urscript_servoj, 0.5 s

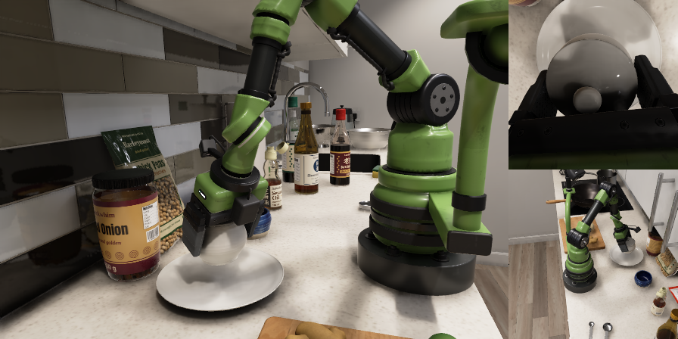R joints -39 46 117 -81 28 -48, 286 142 89, 37 -21 -91, -50 -86 0, 89. Camera 64 587 286, 34 -92 -20, -94 -33 -4
servoj([-0.6834, 0.8116, 2.0377, -1.4083, 0.4920, -0.8320])
rq_move(14)

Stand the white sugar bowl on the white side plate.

servoj([-0.6830, 0.9227, 2.0127, -1.5969, 0.4741, -0.6156])
rq_move(42)
